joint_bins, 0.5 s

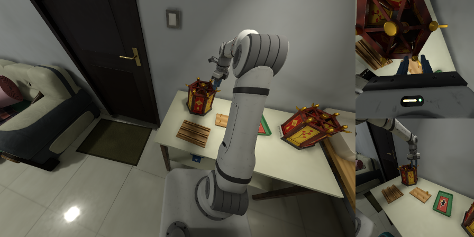R joints 7 33 82 0 65 -55, 660 -69 220, 1 0 -100, 75 -66 1, 32. Torso joints 462. Base. Camera -1 154 706, 62 3 -79, 5 -100 0

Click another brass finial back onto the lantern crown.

128 130 130 128 124 128 0 128 128 128 128
